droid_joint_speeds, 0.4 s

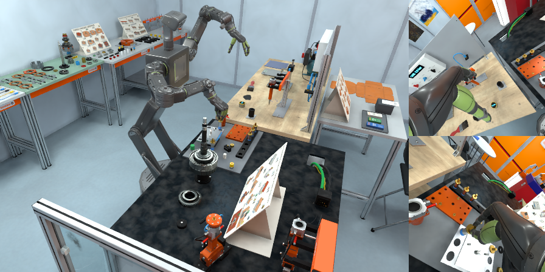R joints 88 52 -94 126 50 -75 76, 451 -160 997, -1 0 -100, 100 7 -1, 0, tips 15 36 124, 16 56 125, 7 45 62, -10 43 56, -22 41 51. L joints -8 136 41 115 114 -66 52, 409 215 1281, 0 0 -100, -100 0 0, 96, tips 15 12 123, 21 -106 124, 4 -106 125, -13 -107 122, -28 -104 102. Torso joints 467. Base. Camera 938 -1598 1834, -32 78 -54, 92 40 3

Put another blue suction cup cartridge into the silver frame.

[-0.03, -0.03, -0.01, -0.07, -0.02, 0.04, -0.03, 1.00, 0.000, 0.000, 0.000, 0.000, 0.000, 0.000, 0.000, 0.000, 0.000, 0.000, 0.000, 0.000, 0.000, 0.000, 0.000, 0.00, 0.00, 0.00, 0.00, 0.00, 0.00, 0.00, 0.00, 0.000, 0.000, 0.000, 0.000, 0.000, 0.000, 0.000, 0.000, 0.000, 0.000, 0.000, 0.000, 0.000, 0.000, 0.000, 0.000, 0.000, 0.000, 0.000]
